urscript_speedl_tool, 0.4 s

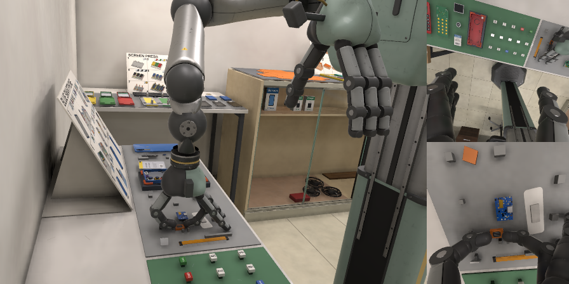R -35 416 681, 0 100 0, 96 0 28, 14, tips 0 -18 129, 23 100 131, 0 14 130, -23 98 133. L 164 92 481, 0 100 0, -45 0 90, 126, tips 0 76 145, 23 -74 147, 0 -74 147, -23 -74 147. Base. Camera 1282, 3 30 95, 100 -9 0

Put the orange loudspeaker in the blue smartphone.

speedl(in_tool([-0.001, 0.000, -0.042, 0.00, 0.00, 0.00]), a=5) # right
rq_move(255) # right
set_thumb([0.000, 0.005, -0.001]) # right
set_index([0.000, -0.016, 0.013]) # right
set_middle([0.000, -0.003, 0.000]) # right
set_ring([0.000, -0.013, 0.010]) # right
speedl(in_tool([0.000, 0.000, 0.000, 0.00, 0.00, 0.00]), a=5) # left
rq_move(0) # left
set_thumb([0.000, 0.000, 0.000]) # left
set_index([0.000, 0.000, 0.000]) # left
set_middle([0.000, 0.000, 0.000]) # left
set_ring([0.000, 0.000, 0.000]) # left
set_base([0.000, 0.000, 0.000])
